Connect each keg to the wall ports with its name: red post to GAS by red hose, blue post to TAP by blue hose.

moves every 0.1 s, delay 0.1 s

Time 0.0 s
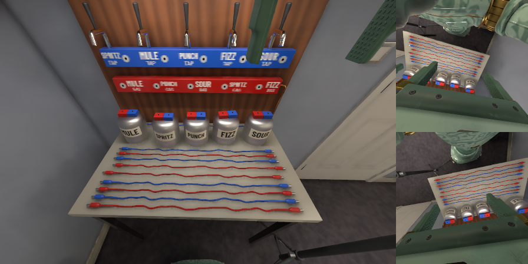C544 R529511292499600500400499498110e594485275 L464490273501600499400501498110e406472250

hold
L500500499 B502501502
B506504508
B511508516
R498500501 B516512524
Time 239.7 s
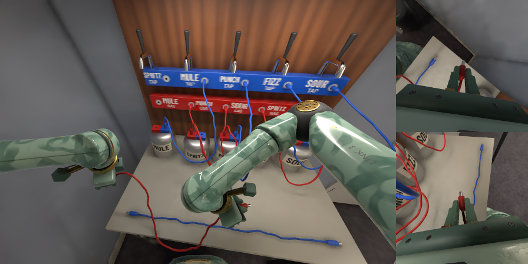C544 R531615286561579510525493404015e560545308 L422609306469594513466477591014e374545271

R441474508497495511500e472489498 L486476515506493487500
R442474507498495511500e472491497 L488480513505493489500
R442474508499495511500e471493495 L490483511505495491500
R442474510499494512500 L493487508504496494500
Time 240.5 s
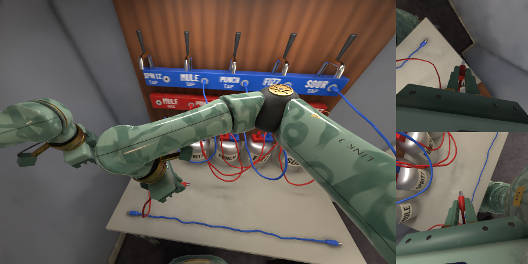C543 R483594294532593516544500410015e536536305 L414596315491597521447477582015e366541255

R479484546520487512500
R488487547521487511500
R491488547522487511500e520524505
R492488547523487511500
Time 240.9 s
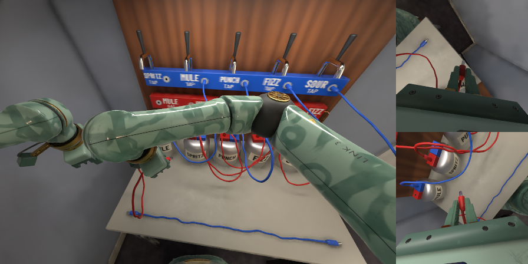C544 R472586312511590543557530423015e538541305 L414596315491597521448477582014e366541255

R493488546523488510500
R494488545523488510500
R494487545523488510500
R494486545523488510500
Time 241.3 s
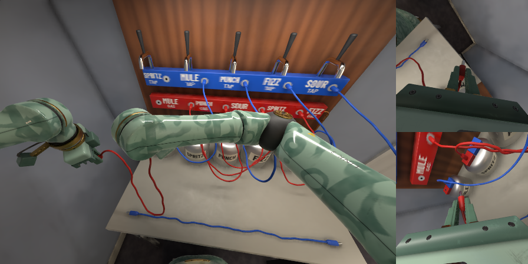C544 R469581330489573568562559447015e546554306 L414595315491597521448477582015e366541255

R494487545523488510500
R489493549521489510500
R484500553517491509500
R479510555511494507500
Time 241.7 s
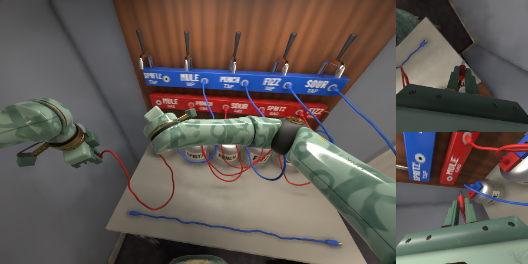C544 R465577349469546583558578478015e555557306 L414595315491597522448477582014e365541255

R476517554507496505500
R476520551504498504500
R478518545503499504500
R485514534503499503500
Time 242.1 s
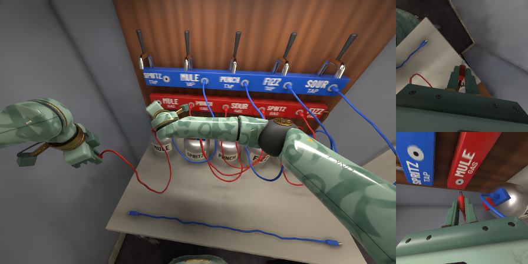C544 R454583371461534585553585491015e546557305 L414595315490597521448477582014e366541255

R491510523502499502500
R497506513501500501500
R500503506
R502502503
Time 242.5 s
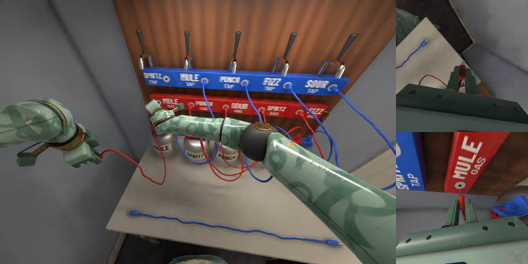C544 R449587382458531586550587493015e536558302 L414595315490597521448477582015e366541255

hold
hold
hold
hold
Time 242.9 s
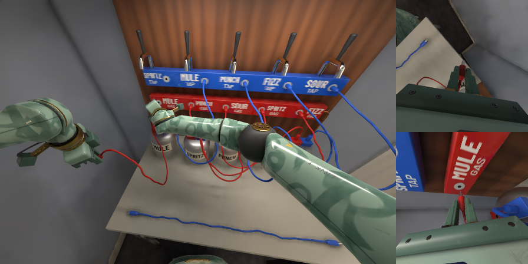C544 R449588383459530586550586493015e535558302 L414595315491597521448477582015e366541255

hold
hold
R502500499
hold
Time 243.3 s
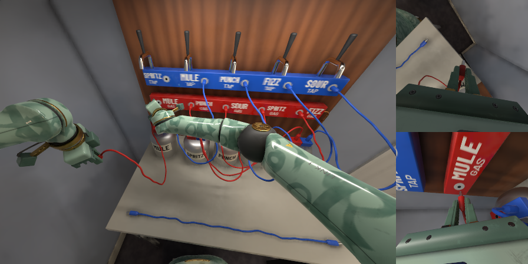C544 R449588383459530586550586493015e536558302 L414595315491597521448477582014e366541255

hold
R500499500
hold
hold
hold
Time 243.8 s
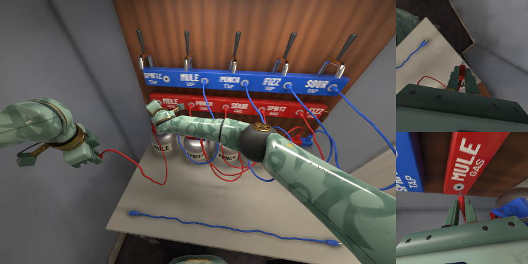C544 R449588383459530586550586493015e536558302 L414595315491597521448477582014e366541255

R500499503
R499498506
R499498507
R500499506
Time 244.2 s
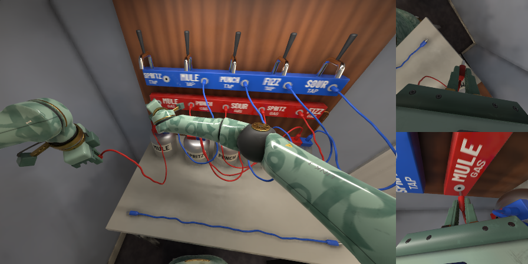C544 R449588384459530586550586493015e535558302 L414595315490597521448477582014e366541255

R501499506
R501499507
R501499508
R501499507
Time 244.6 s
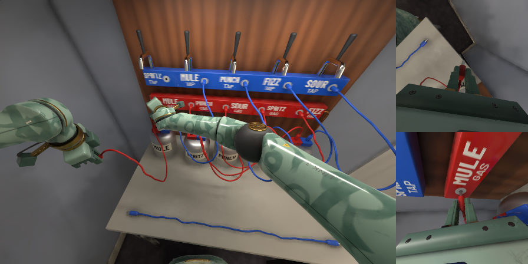C544 R449587387459531586550586493015e533557301 L414595315491597521448477582014e366541255

R501499506
hold
hold
R502499509
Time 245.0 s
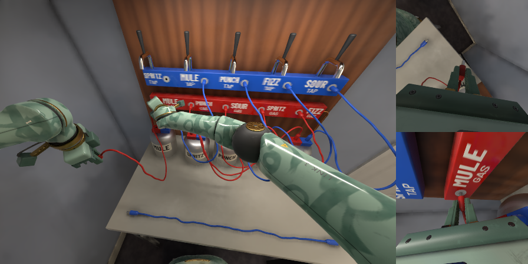C543 R449588388459531586550586493015e531557301 L414595315491597522448477582014e365541256

R502500514
R502501518502501500500
R502500520
R502500521
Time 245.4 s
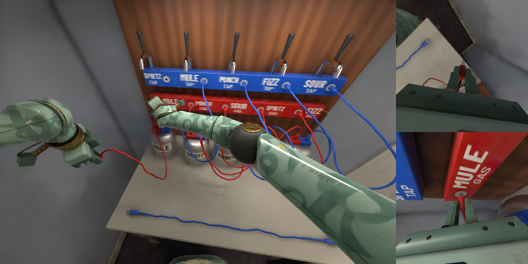C543 R449588391458531585550586493015e529557302 L414595315490597522448476582014e365541257

R503500519503503500500
R503499516
hold
hold
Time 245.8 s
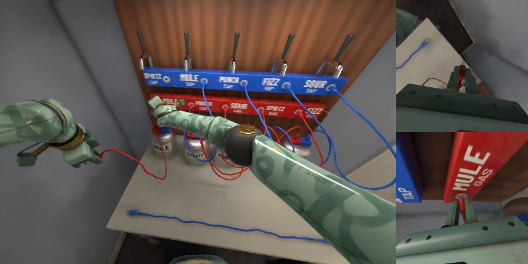C543 R449588392459531586550586493015e526557300 L414595315490597522448476582014e365541257

hold
hold
hold
hold
R502498513504503500500
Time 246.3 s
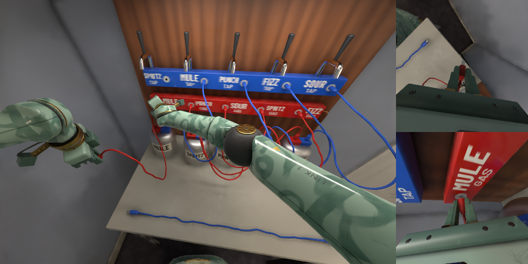C543 R449588392459531586550586493015e525556300 L414595315490597522448476582014e365541257

R502498512504505500500
R503498512502501500500e494503496
R503498512499496501500e503501501
R503498512501499501500
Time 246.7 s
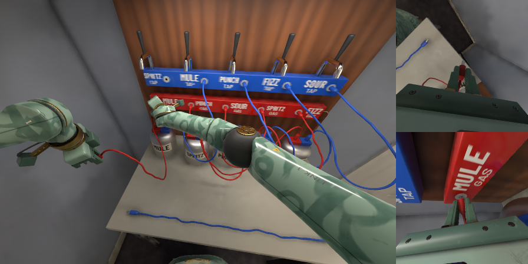C543 R449588392459531586550586492015e525557299 L414595315491597522448477582015e365541256

R502498512504504500500
hold
R502498511503501500500
R502498511502500500500
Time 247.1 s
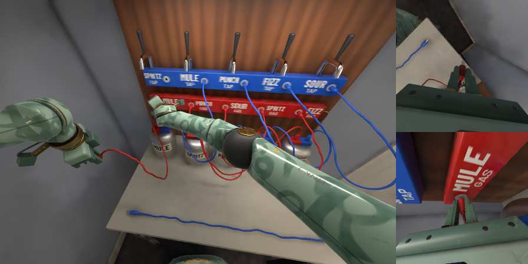C543 R449588392460531586550586492015e525558299 L414595315490597522448476582014e365541256

L499501503
hold
hold
hold
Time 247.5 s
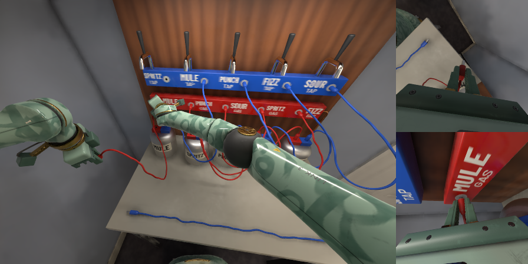C543 R449588392459531586550586492015e526558299 L414595315490597522448477582014e365541256

hold
hold
R502498506502500500500
R503497502501499501500
R503497500
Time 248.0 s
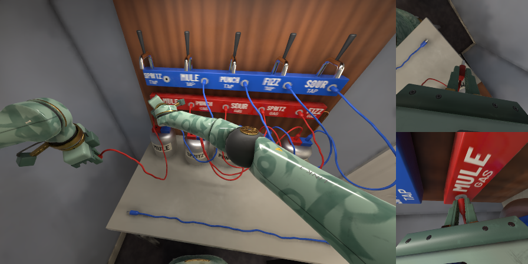C543 R450588391459531586550586493015e527558299 L414595315491597521448477582015e366541255

R503497500501500500500
R502497500
hold
hold
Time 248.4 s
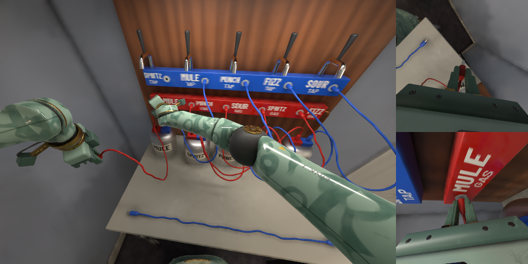C544 R450588391458531585550586493015e530558300 L414595315491597521448477582014e366541255

hold
R501499499500500500500
hold
hold
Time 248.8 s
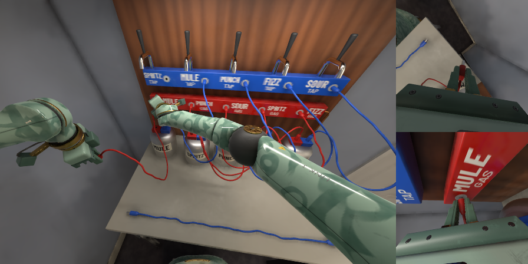C544 R450588391457531585550586493015e530558300 L414595315491597521448477582014e366541255

R501499499
R501499499501500500510
R501499499500500500506
hold
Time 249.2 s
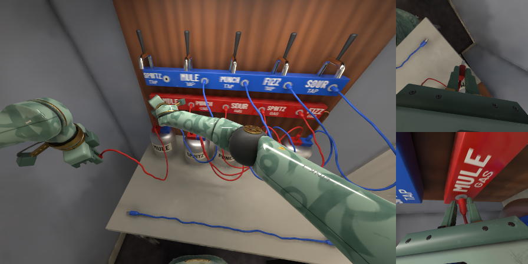C544 R450588391457531585550586494025e529558300 L414595315491597521448477582014e366541255

R500499498500501500500
R500499495501501500479
R501499495
hold
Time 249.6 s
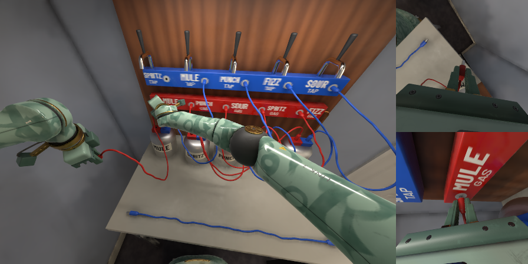C544 R450588390458531586550586493015e530559300 L414595315491597521448477582015e366541255

R501499497501500500500
hold
hold
hold
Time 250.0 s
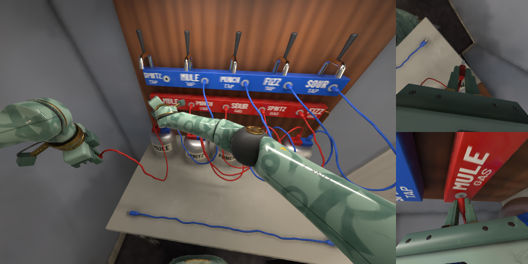C544 R450588390458530586550586494015e531559300 L414595315491597521448477582014e366541255

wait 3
Re500496502
Re500490503
R501500498e499486503
Re498485503
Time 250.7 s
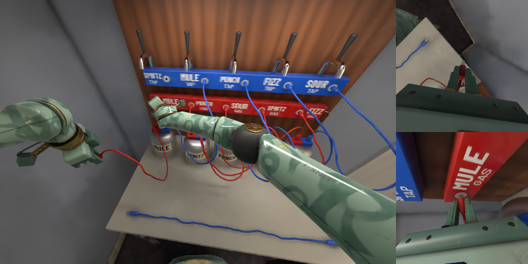C544 R450588390458530586550586494015e531557300 L414595315491597521448477582014e366541255

R501500498499501500500e497486502
R502501499e496487501
R502501503e493492499
R500499507501501500500e490501495
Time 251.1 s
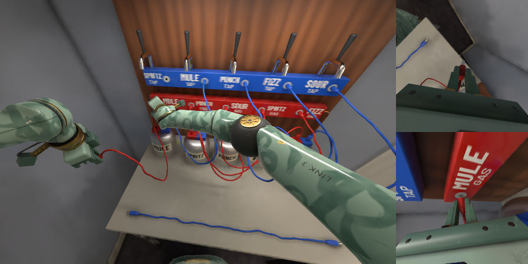C544 R449588390458530586550587494015e529552301 L414595315491597521448477582014e366541255

R496495510503503501500e483515489
R499498511503505500500e481522485
R502500513501499500500e490514492
R503500514499495500500e500502499
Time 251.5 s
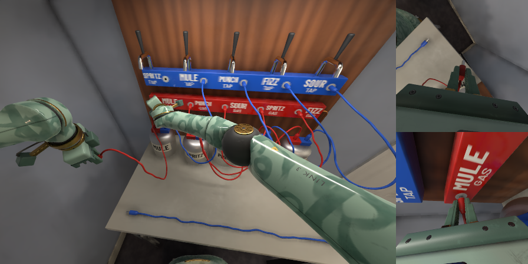C543 R448588392462530587550586492015e524556299 L414595315490597522448476582014e365541256

R502500514501498501500e494499497
R501500513503503500500e484502491
R501499513503503500500
R501499514501501500500
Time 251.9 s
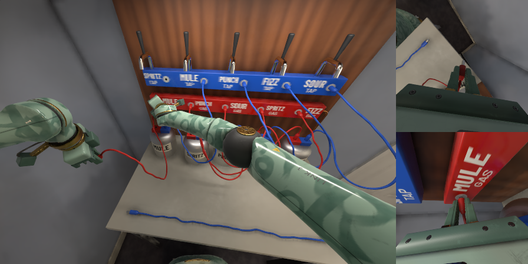C543 R449588392459531586550586492015e525557300 L414595315490597522448476582014e365541257

hold
R502499513503502501500
hold
hold
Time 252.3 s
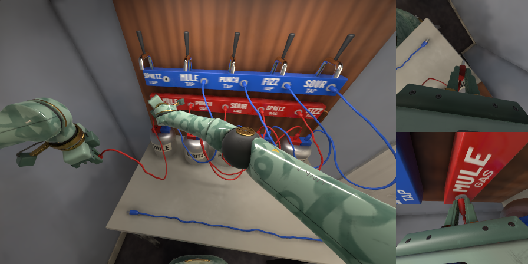C543 R449588393459531586550586492015e524558299 L414595315490597522448476582014e365541256

R502499512502501500500
hold
hold
hold
